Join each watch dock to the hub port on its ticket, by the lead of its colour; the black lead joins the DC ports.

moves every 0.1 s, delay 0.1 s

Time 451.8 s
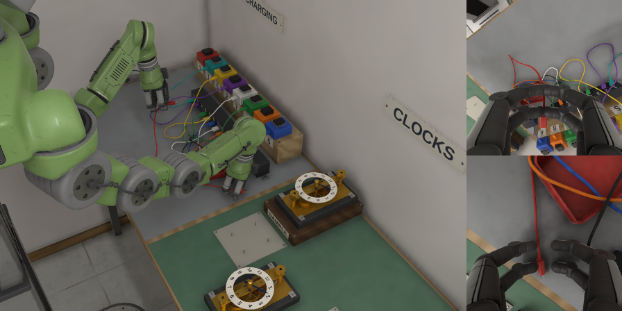C542 R499790532483598506534500594018t518483631i518517630m482518630r482482630e464709469 L442740572514599500501500600000t519504631i518496631m482493630r482507630e389709518

R497490498
R493487497500501500500
R489489498500504500500
R488491500500507500500
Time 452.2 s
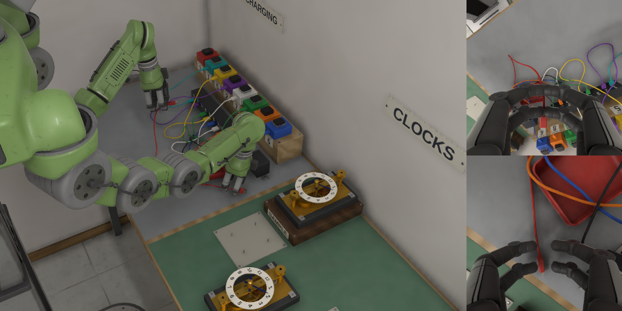C542 R497786532484598506536500593018t518483631i518517630m482518630r482482630e461712466 L442740572514599500501500600000t519504631i518496631m482493630r482507630e389709518

R492495500
hold
R499499499
hold
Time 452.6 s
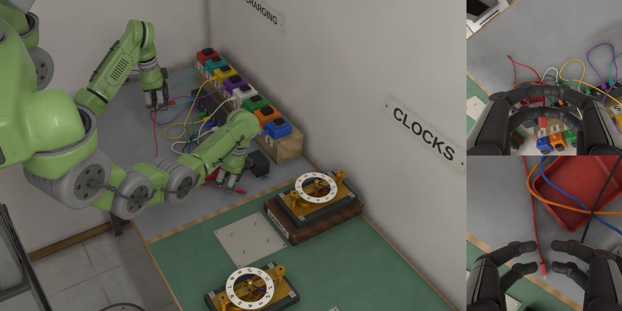C542 R495784533484598507541500591018t518483631i518517630m482518630r482482630e460713466 L442740572514599500501500600000t519504631i518496631m482493630r482507630e389709518

hold
hold
hold
hold
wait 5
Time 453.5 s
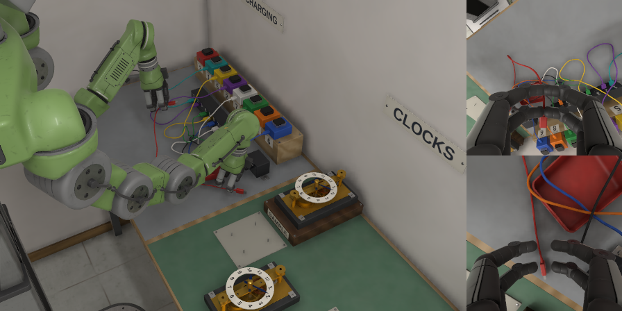C542 R495784533484598507541500591018t518483631i518517630m482518630r482482630e460713466 L442740572514599500501500600000t519504631i518496631m482493630r482507630e389709518

hold
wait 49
R501499493500496500500
R503500487500492500500
R504502484500490500500
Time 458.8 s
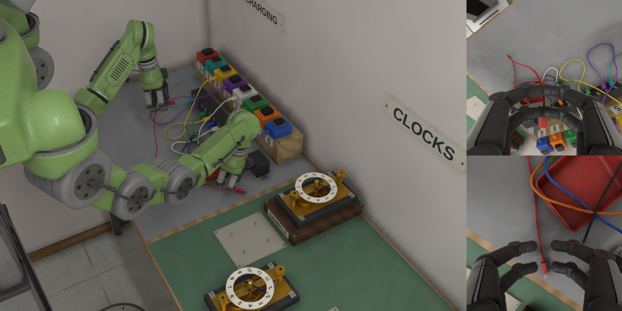C542 R495784530484598506535500594018t518483631i518517630m482518630r482482630e460714464 L442740572514599500501500600000t519504631i518496631m482493630r482507630e389709518

R504504485500491500500
R502506490500494500500
R500506496
R499504499
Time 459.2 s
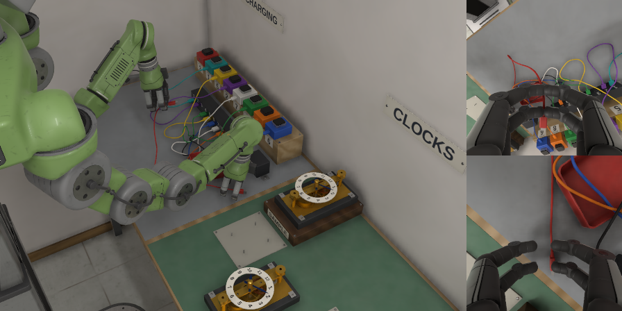C542 R497787526483598505526500596018t518483631i518517630m482518630r482482630e460715463 L442740572514599500501500600000t519504631i518496631m482493630r482507630e389709518

hold
R499500497m500500501
R498500495
R498500493
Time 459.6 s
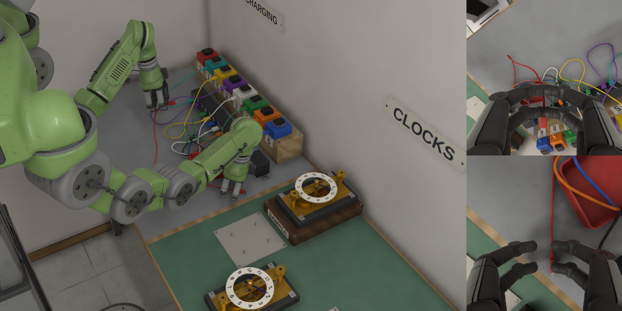C542 R496787526483599505526500596019t518483631i518517630m482517630r482482630e460716462 L442740572514599500501500600000t519504631i518496631m482493630r482507630e389709518

R498500493
R498501493m500500501
R498501494
R498502494
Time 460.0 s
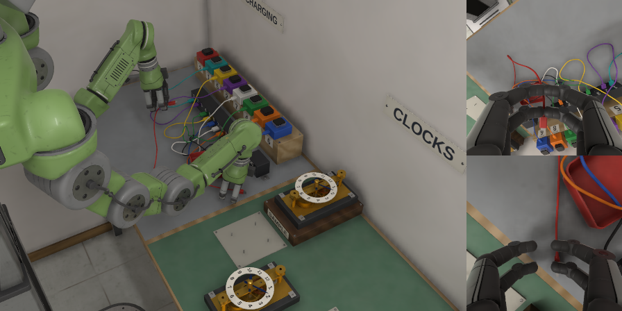C542 R496787524484599505527500596019t518483631i518517630m482517630r482482630e458718460 L442740572514599500501500600000t519504631i518496631m482493630r482507630e389709518

R498503494
R498503495
R498501496m500502502
R498496500
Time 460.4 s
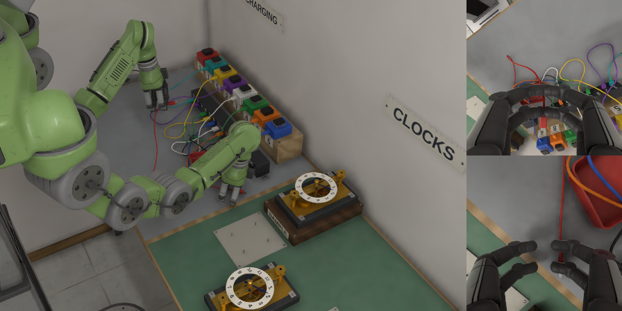C542 R495788522484599505527500596019t518483631i518517630m482517630r482482630e458719459 L442740572514599500501500600000t519504631i518496631m482493630r482507630e389709518

R497491505
R496490512
R494492514m500500499
R496495509
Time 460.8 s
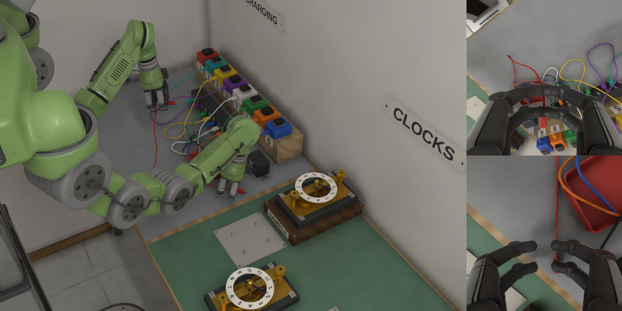C542 R494785527483598504527500596019t518483631i518517630m482518632r482482630e458717462 L442740572514599500501500600000t519504631i518496631m482493630r482507630e389709518

hold
hold
hold
hold
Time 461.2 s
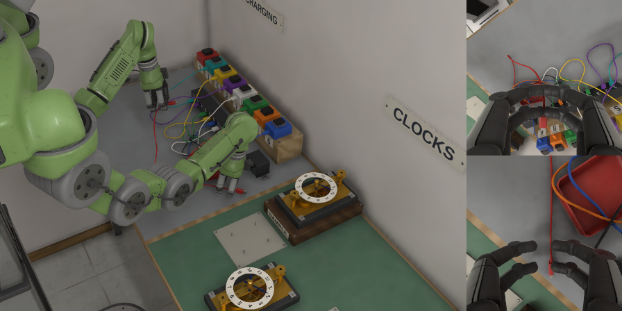C542 R493784527483598504527500596019t518483631i518517630m482518631r482482630e458716463 L442740572514599500501500600000t519504631i518496631m482493630r482507630e389709518

hold
hold
hold
hold
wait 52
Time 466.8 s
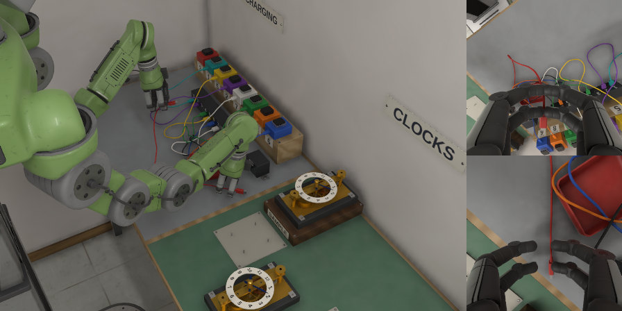C542 R493784528483598504527500596019t518483631i518517630m482518631r482482630e458716463 L442740572514599500501500600000t519504631i518496631m482493630r482507630e389709518

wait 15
R500500501500504500500
R501502503500508500500
R501504506500511499500
R502505507500514499500
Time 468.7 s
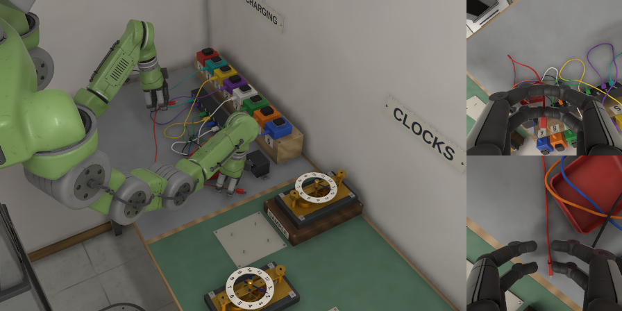C542 R494785529484599506536500593019t518483631i518517630m482518631r482482630e458716463 L442740572514599500501500600000t519504631i518496631m482493630r482507630e389709518

R501508506500512499500
R501511504501508499500
R500509501501505500500
R500505499
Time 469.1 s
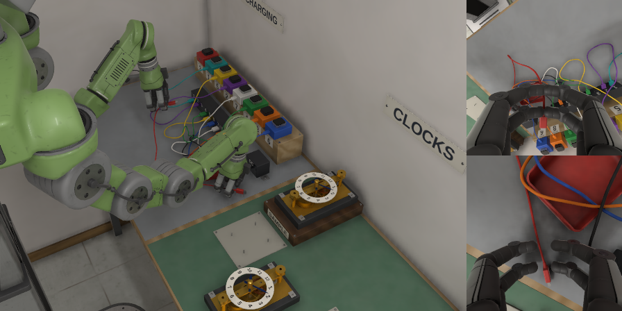C542 R495790532486599508549500587019t518483631i518517630m482518631r482482630e459715465 L442740572514599500501500600000t519504631i518496631m482493630r482507630e389709518

hold
R500501499
hold
hold
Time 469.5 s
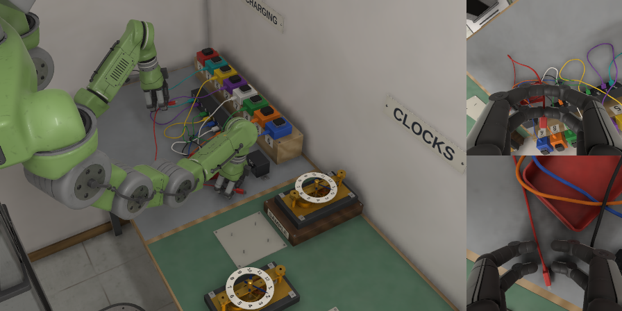C542 R495791532486599508549500587019t518483631i518517630m482518631r482482630e459715465 L442740572514599500501500600000t519504631i518496631m482493630r482507630e389709518

hold
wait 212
R500498498t500503500i500497500m500497500r500503500
R500498497t500505500i500495500m500495500r500505500
Rm500495500
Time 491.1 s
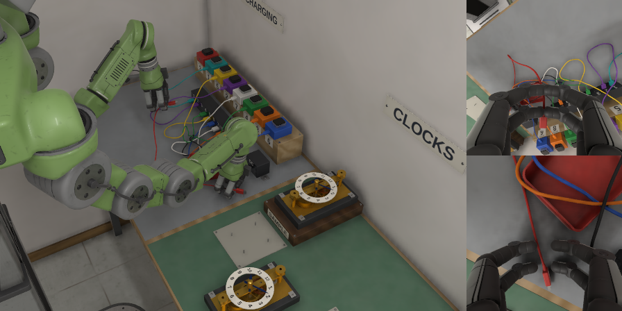C542 R495790532486599508549500587016t518484631i518516630m482517631r482483630e459715464 L442740572514599500501500600000t519504631i518496631m482493630r482507630e389709518

Rt500504500i500495500m500495500r500505500
R499499499t500503500i500495500m500495500r500505500
Rt500503500i500495500m500495500r500505500
Rt500503500i500495500m500495500r500505500
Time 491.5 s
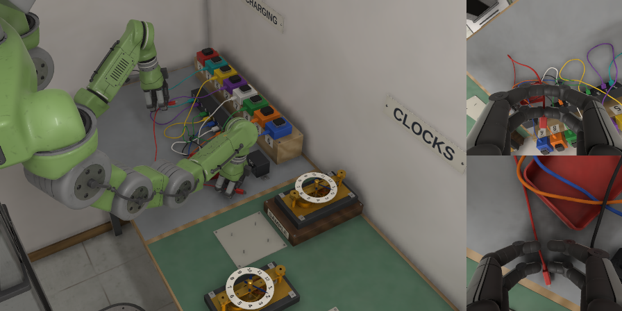C542 R495790532486599508549500587005t518489631i518510630m482511631r482489631e459715464 L442740572514599500501500600000t519504631i518496631m482493630r482507630e389709518

Rt500504500i500495500m500495500r500505500
Rt500504500i500495500m500500499r500500499
Rt500504500i500495500m500500499r500499499
Rt500505499i500495499
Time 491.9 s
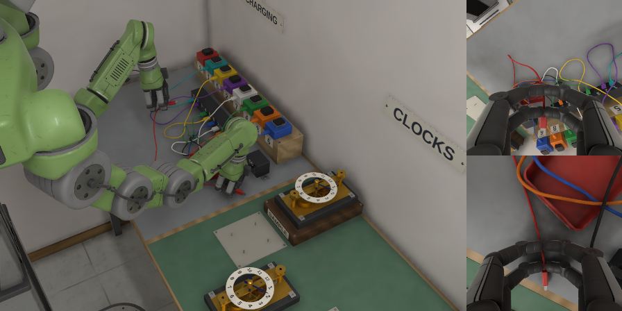C542 R495790532486599508549500587000t518493631i518506631m482509631r482491631e459716464 L442740572514599500501500600000t519504631i518496631m482493630r482507630e389709518

Rt500505499i500494499
Rt500506499
R500498498t500502498i500497498
R500491494t500508493i500487491m500489494r500510494
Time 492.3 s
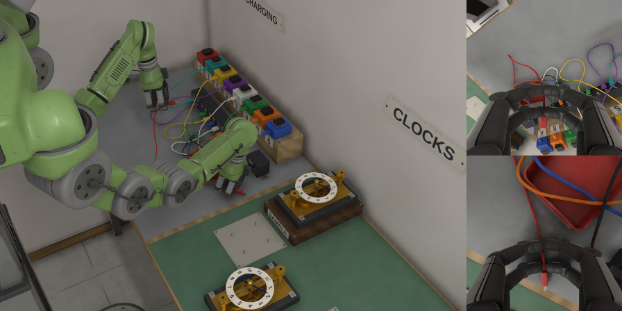C542 R495790532486599508549500587000t518494633i518506633m482509631r482490630e459716464 L442740572514599500501500600000t519504631i518496631m482493630r482507630e389709518

R501482489t500517486i500475479m500477484r500522485
R501472482499499499500t501524478i500467466m500469472r500531473
R501464476499496498500t501525476i500465463m500468468r500533469
R500458469498491496500t500525477
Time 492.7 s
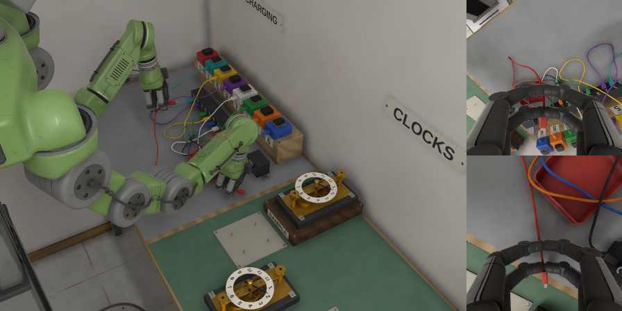C542 R495781526487599508548499588000t519495631i518506632m482508630r482491630e456719458 L442740572514599500501500600000t519504631i518496631m482493630r482507630e389709518

R499454463496485494500t499521480i500468469m500470473r500530474 L500499498
R498453459495480491500t499518484i500472475m500474479r500526480 L502497496501499499500
R498453458496478490500t500513489i500478482m500478484r500522485 L505494492501497498500
R498454458497477489500t500509492i500483487m500484489r500517489 L509491487500494497500
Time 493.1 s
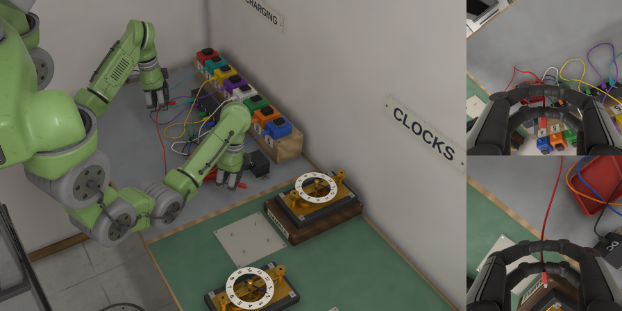C542 R495762510497600502526498597000t519496631i518505631m482508630r482491630e450720449 L443739571515599500500500600000t519504631i518496631m482493630r482507630e389710517

R499454457497477489500t500504495i500490492m500489493r500511493 L513488484500492497500
R499455457497477489500t500500498i500496497m500495497r500505497e491489486 L516487481501491496500e500498493
R499455458498477489500t500499499i500499498m500497498r500503498 L517486480501490495500
R500460462500480490500 L515487481501491495500
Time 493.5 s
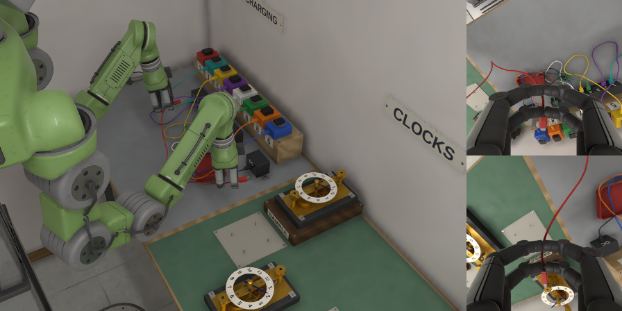C542 R495742493514599502492499600000t519493630i518505630m482508631r482491631e441715437 L449734565520598503488499599000t519504631i518496631m482493630r482507630e389710514

R500466468500483492500 L513488483500492496500
R501475476500487494500 L510491487500494497500
R500483484500491496500e496496493 L507494492500496498500e500498497
R500492492
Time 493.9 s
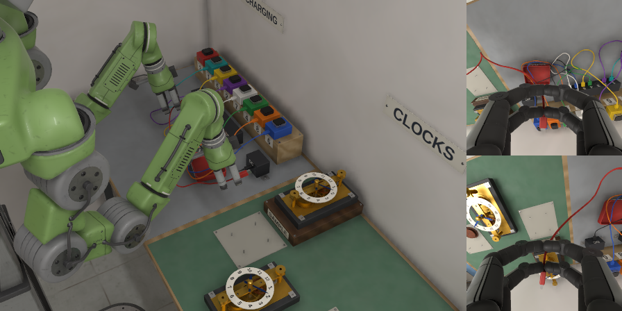C542 R495729480524597508470499595000t519493630i518506630m482507630r482491630e436712429 L454730558524597506477500597000t519504631i518496631m482493630r482507630e389710513

R500498497499499499500 L500499499500500499500
hold
R499499500
hold
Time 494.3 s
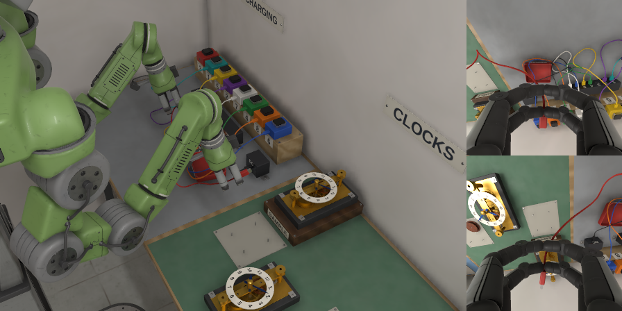C542 R496728480525597508467500595000t519493630i518506630m482507630r482491630e436711429 L455730558525597506476500597000t519504631i518496631m482493630r482507630e389710513

hold
hold
R499500500 L500500500
hold
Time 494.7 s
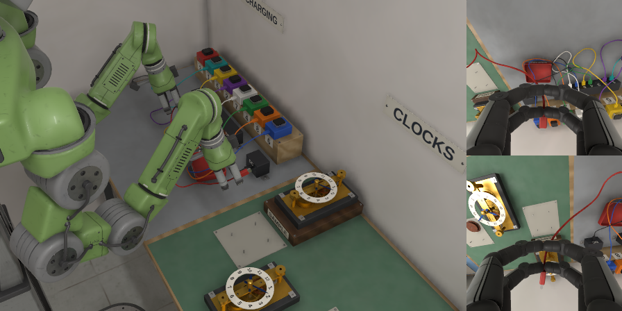C542 R495728480525597508468501595000t519493630i518506630m482507630r482491630e436711429 L455730558525597506476500597000t519504631i518496631m482493630r482507630e389710513

hold
hold
hold
hold
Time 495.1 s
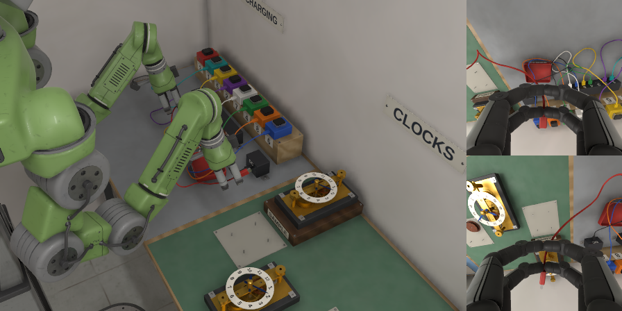C542 R495728480525597508468501595000t519493630i518506630m482507630r482491630e436711429 L455730558525597506476500597000t519504631i518496631m482493630r482507630e389710513

L499499499
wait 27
B501502500
B502507500
B504514500
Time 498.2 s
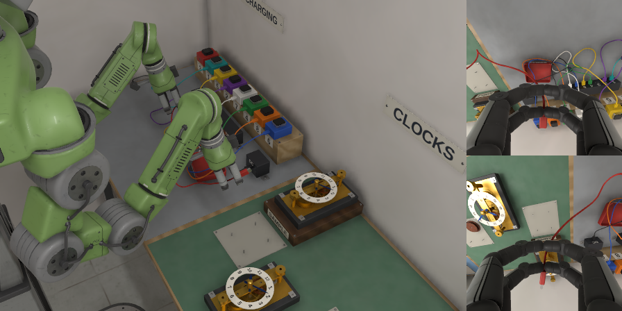C542 R495728480525597508468500595000t519493630i518506630m482507630r482491630e436711430 L455730558525597506476500597000t519504631i518496631m482493630r482507630e389710514

B506523500
B509532500
R497499504 B511540500
B513546500
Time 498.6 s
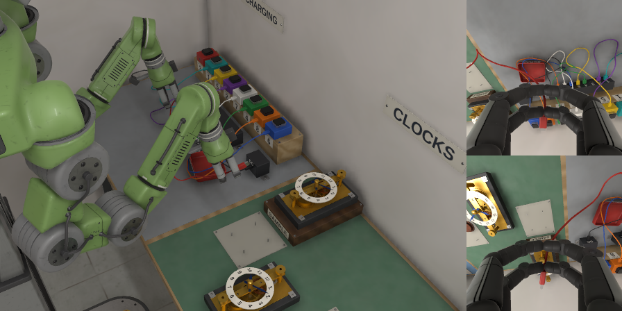C542 R493728491525597508468500595000t519493630i518506630m482507630r482491630e433711443 L452729569525597507476499597000t519504631i518496631m482493630r482507630e386710527

B515551500
B516555500
B517560501
Ri500497499 B518562501
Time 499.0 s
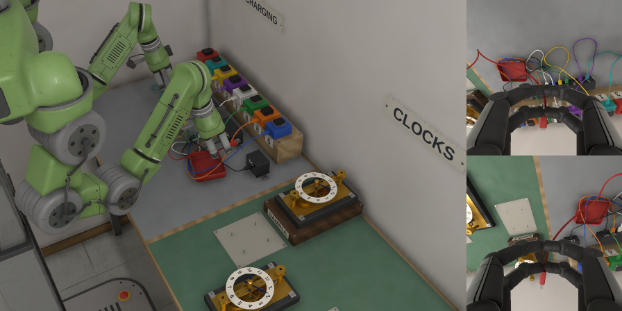C542 R488728514525597508467500595000t519493630i518506630m482507630r482491630e427711467 L447730593525597506476500597000t519504631i518496631m482493630r482507630e380710551

B518563500
B518562500
Rt500502499 B517561500
B517559500
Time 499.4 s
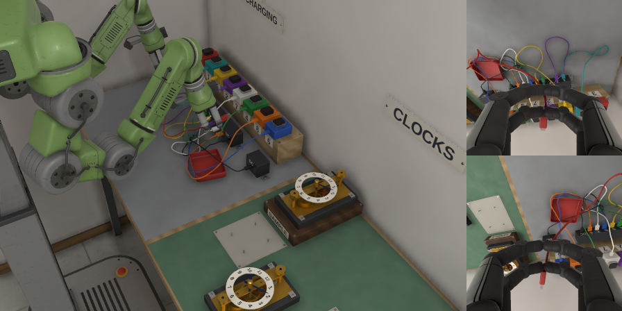C542 R481728542525597508467501595000t519492630i518505630m482507630r482491630e421711495 L440730621525597506476500597000t519504631i518496631m482493630r482507630e374710578

B516555500
B515550500
B512544500
B510537500
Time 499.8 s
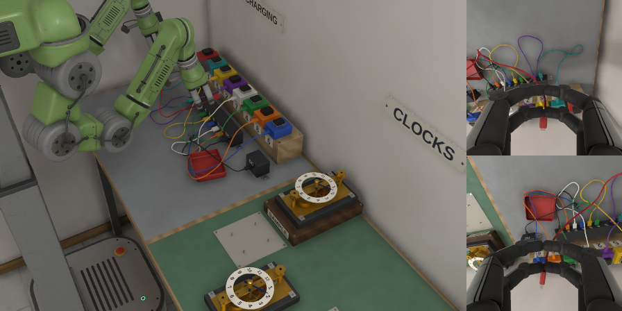C542 R476728566525597508467501595000t519493630i518505630m482507630r482491630e416711517 L435730644525597506476500597000t519504631i518496631m482493630r482507630e369710601

Rt500501499 B508530500
Ri500498498 B507522500
B504513500
hold
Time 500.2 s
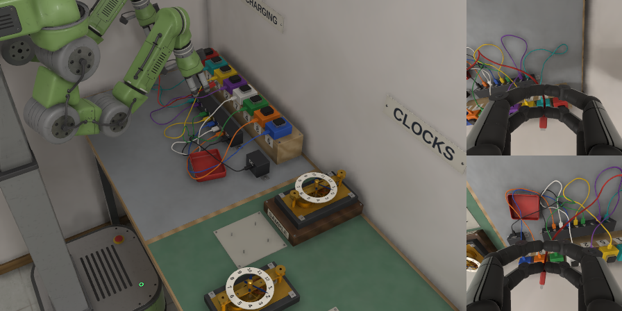C542 R473728578525597508467501595000t519492630i518505630m482507630r482491630e414711527 L432730656525597506476500597000t519504631i518496631m482493630r482507630e366710611

Ri500498499
hold
hold
hold
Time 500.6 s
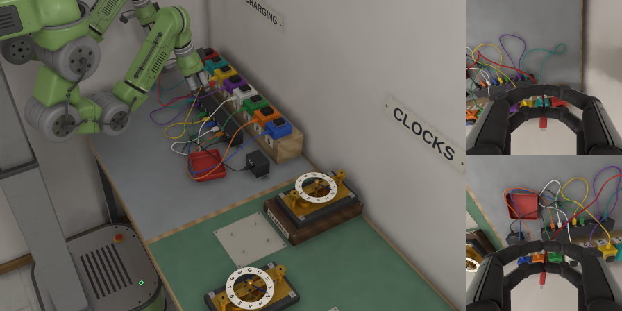C542 R473728577525597508467500595000t519492630i518506630m482507630r482491630e414711527 L432729656525597507476500597000t519504631i518496631m482493630r482507630e366710611

hold
hold
hold
hold
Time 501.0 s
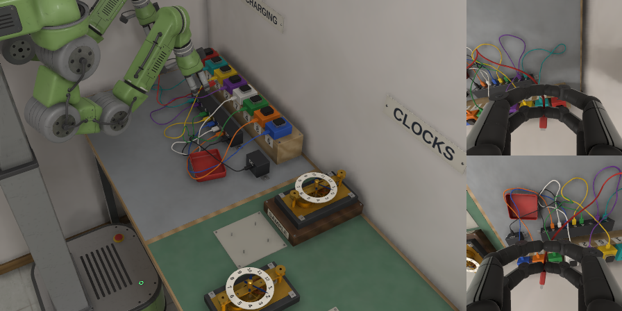C542 R473728578525597508467501595000t519492630i518506630m482507630r482491630e414711527 L432730657525597506476500597000t519504631i518496631m482493630r482507630e366710611

hold
hold
hold
hold
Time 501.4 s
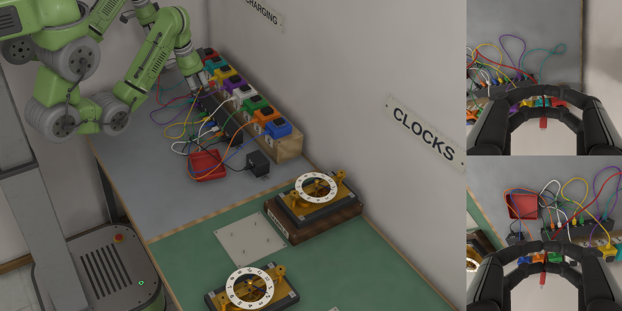C542 R473728578525597508467500595000t519492630i518506630m482507630r482491630e414711527 L432730656525597506476500597000t519504631i518496631m482493630r482507630e366710611

hold
hold
hold
hold
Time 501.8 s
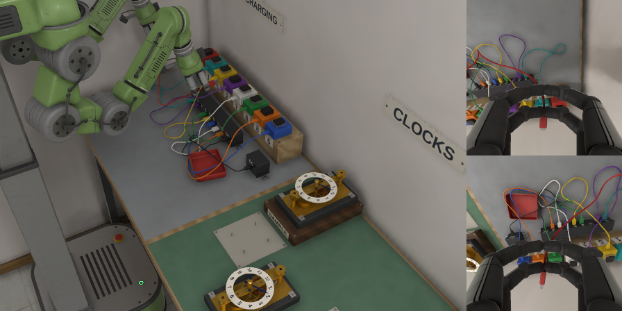C542 R473728578525597508467501595000t519492630i518506630m482507630r482491630e414711527 L432730656525597506476500597000t519504631i518496631m482493630r482507630e366710611

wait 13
Rt500502500
hold
hold
hold
hold
hold
hold
hold
hold
hold
hold
hold
hold
Rt500501499
hold
hold
hold
hold
hold
hold
hold
hold
hold
R497503500501494498500 L504506503499498503500
R495506502502486497500e494511494 L509515508498495507500e512495508
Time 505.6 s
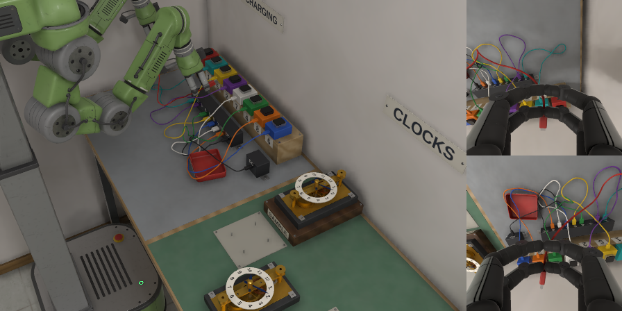C542 R473728578525596508466500594000t519493630i518506630m482507630r482491630e413713527 L432730656525597506476500597000t519504631i518496631m482493630r482507630e367710612

R494511504503478495500e489513488 L515525514496493511500e521491514
R492514505504471494500e486517483 L520533518494490513500e530488521
R490518507506464493500i500499499 L524540521493488515500
R490519508508459493500 L527543523493488516500
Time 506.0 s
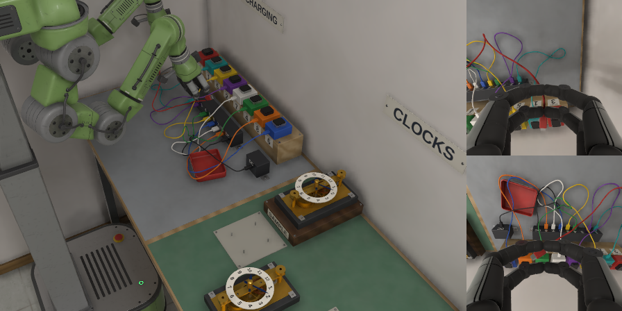C542 R470733581527594523435500576000t519493630i518506630m482506630r482493629e408720521 L439743663506600500464502593000t519504631i518496631m482493630r482507630e380706621

R489521510510457494500 L525542521494490514500
R489520511511458496500 L521537517495492509500
R490517510511462497500 L514528511498495504500
R491514508509468499500 L508519505
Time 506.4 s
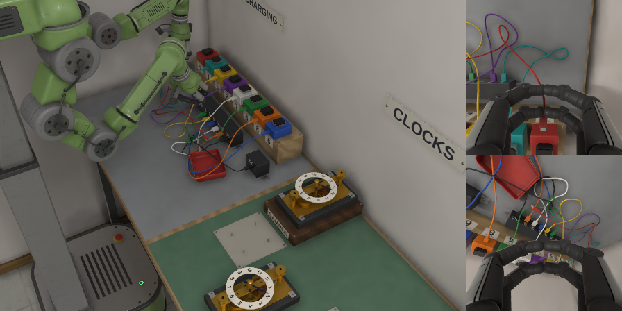C542 R466742586512587548403500523000t519493630i518506630m482506630r482493629e404726516 L449760671488599491451502587000t519504631i518496631m482493630r482507630e395705632

R493510506507477500500 L503510501
R495507504505484500500 L501503500500500499500
R497503502502492500500
hold
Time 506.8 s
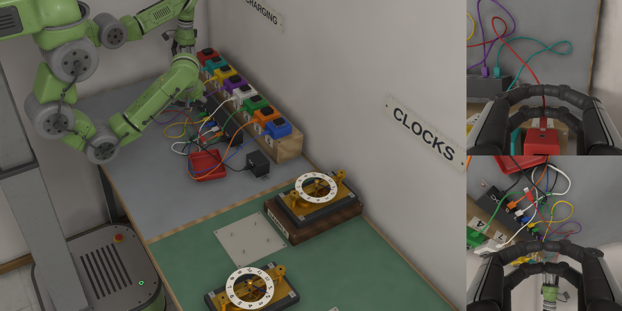C542 R463746589495582557400500492000t519493630i518506630m482506630r482493629e407729517 L451764672488599491451502587000t519504631i518496631m482493630r482507630e396706632

R500500500500500500500
Rt500502499
hold
hold
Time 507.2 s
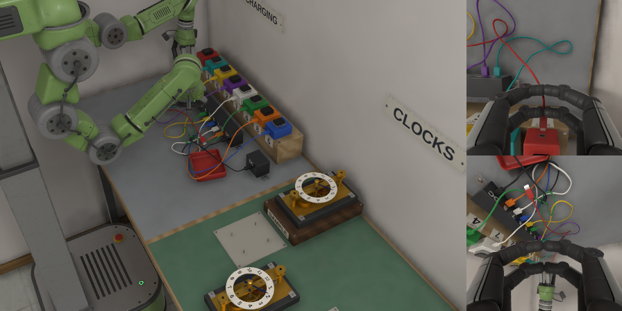C542 R463746589495582557400500491000t519493630i518506630m482506630r482493629e407729517 L451764672488599491451502587000t519504631i518496631m482493630r482507630e396707632

R499499499
hold
hold
hold
hold
hold
hold
hold
hold
Ri500498498
hold
Ri500498499
hold
hold
Ri500497499
hold
hold
hold
hold
hold
hold
hold
hold
hold
Ri500498499
hold
hold
hold
hold
hold
hold
hold
hold
hold
hold
hold
hold
hold
hold
hold
hold
hold
hold
hold
hold
hold
hold
hold
hold
hold
hold
hold
hold
hold
hold
hold
hold
hold
hold
hold
hold
hold
hold
Rt500501500
Ri500499499
Rt500501499
hold
Ri500498499
hold
hold
hold
hold
hold
hold
hold
hold
hold
hold
Ri500497499
Rt500502500
hold
hold
hold
hold
hold
hold
hold
hold
Rt500501499
hold
Ri500498499
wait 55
L502498500501500500500
L506497502501499500500
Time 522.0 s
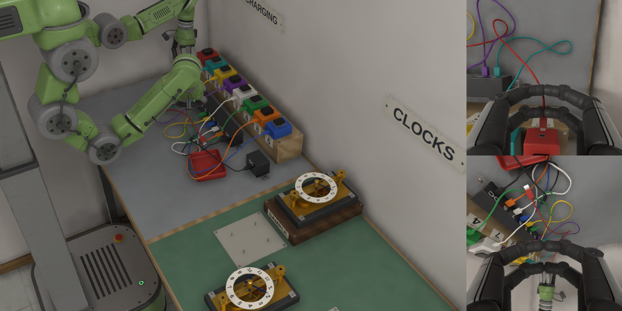C542 R463746589495582557400500491000t519493630i518506630m482506630r482493629e407729517 L451764672488599491451502587000t519504631i518496631m482493630r482507630e397706632

L506499502
L503502501
L502503501
L501502501501500499500
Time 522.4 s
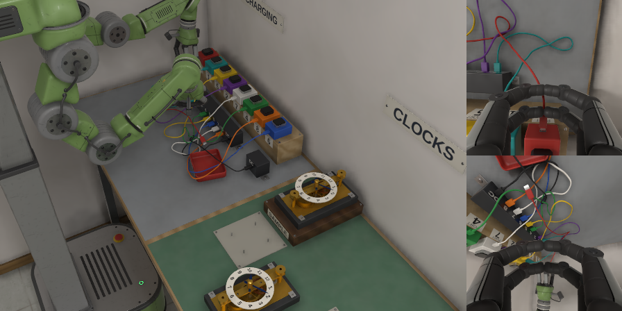C542 R463746589495582557400500491000t519493630i518506630m482506630r482493629e407729517 L453764673488599491450502586000t519504631i518496631m482493630r482507630e399706633

L501501500
L501501500
L502500501
L502499501
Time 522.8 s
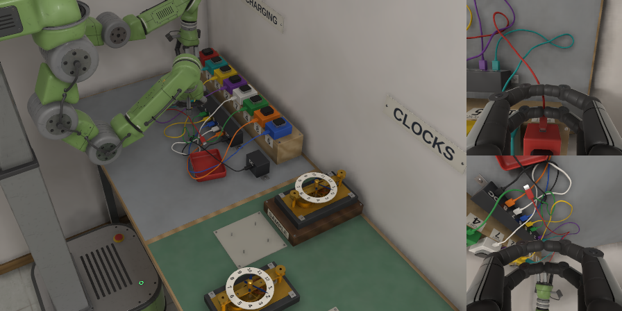C542 R463746589495582557400500491000t519493630i518506630m482506630r482493629e407729517 L454765674489599492450501587000t519504631i518496631m482493630r482507630e399706634

L504497502
L505496503
L506496504
L507496504
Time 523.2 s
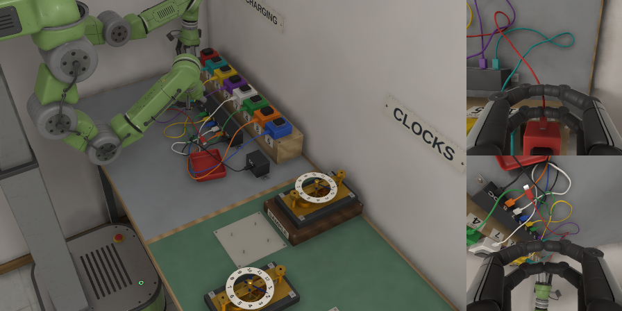C542 R462746589495582557400500491000t519493630i518506630m482506630r482493629e407729517 L455765674488599491450501586000t519504631i518496631m482493630r482507630e400705635

L507496504
L507496504
L507495504
hold
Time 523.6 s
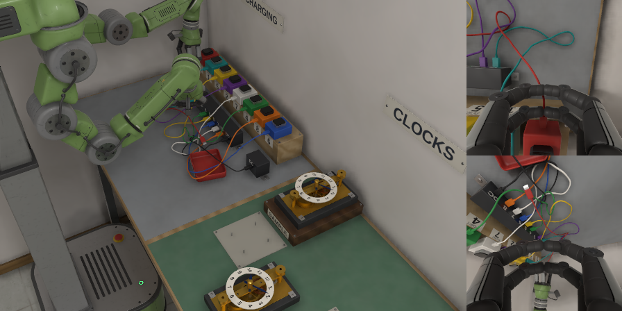C542 R462746589495582557400500491000t519493630i518506630m482506630r482493629e407729517 L456765675488599491450502586000t519504631i518496631m482493630r482507630e401705635

hold
R506501491498500500500e504504502 L502497502i500534464r500468469e503495502
R512500480495500500500t500498499i500502499m500501500r500499500 L499498499500500500500t500484485i500526476m500525479r500475479e497500498
R518500467491500499500t500492500i500508500m500506501r500495501 L498499498t500499495i500507492m500507493r500493493
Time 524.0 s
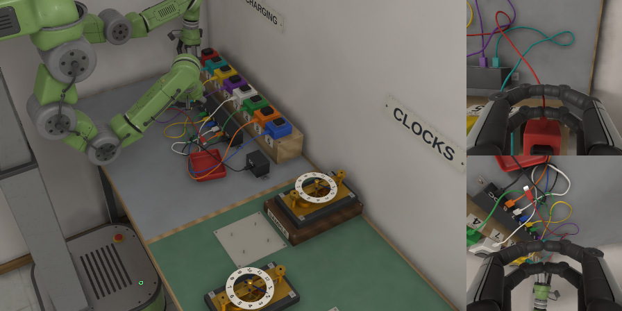C542 R464746586495583555400500491000t519493630i518506630m482506630r482493629e408729518 L456765675488599491450501586000t519504631i518496631m482493630r482507630e401704635

R522499456488500499500t500488500i500512500m500509501r500492501 L498497498t499510500i500490499m500493500r500507500
R525499447486500499500m500508501 L496489497t499510501i500488500m500490501r500509501
R527498442485500498500t500495500 L493480495m500489502r500510502
R529498440484500498500t500500501i500502500 L492469491500502500500t500504501m500494501r500506501
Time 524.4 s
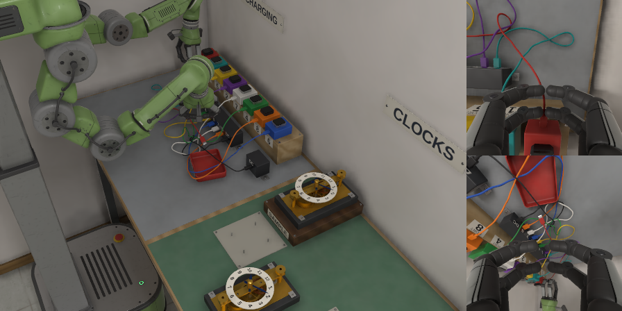C542 R475746567496591540400500492019t519482630i518517630m482514631r482486630e412722518 L455762674488599491450502586009t518513630i518488630m482487630r482513630e399704634

R529499440483500499500m500501500r500499500 L493462486500505501500m500498500r500502500
R530499440483499499500i500499500 L499472470500516503500m500501500
R530499441484499498500 L504488453499527505500r500499500
R528498446485500498500 L508500444499533507500
